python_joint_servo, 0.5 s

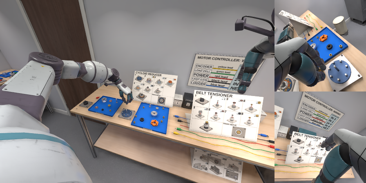R joints 98 21 -50 106 51 -115 60, 694 0 483, 0 0 -100, 100 0 0, 119, tips 21 -13 152, 30 130 154, 6 130 155. L joints -59 110 48 69 149 -63 -98, 646 616 108, 2 -3 -100, -32 95 -3, 3, tips 22 -46 153, 34 -67 154, 9 -71 154. Torso joints 520. Camera 153 59 666, 64 56 -53, 66 -75 0
right.servo_j([1.714, 0.375, -0.865, 1.850, 0.885, -2.009, 1.043])
right.gripper.move(0.119)
right.move_thumb(0.021, -0.013, 0.152)
right.move_index(0.030, 0.130, 0.154)
right.move_middle(0.006, 0.130, 0.155)
left.servo_j([-1.023, 1.914, 0.830, 1.197, 2.608, -1.105, -1.714])
left.gripper.move(0.003)
left.move_thumb(0.022, -0.046, 0.153)
left.move_index(0.034, -0.067, 0.154)
left.move_middle(0.009, -0.071, 0.154)
torso.move(0.520)

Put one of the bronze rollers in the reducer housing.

right.servo_j([1.714, 0.375, -0.865, 1.851, 0.885, -2.010, 1.044])
left.servo_j([-1.106, 1.938, 0.837, 1.174, 2.658, -1.072, -1.775])
left.gripper.move(0.000)
left.move_thumb(0.021, -0.053, 0.150)
left.move_index(0.033, -0.065, 0.153)
left.move_middle(0.009, -0.067, 0.152)
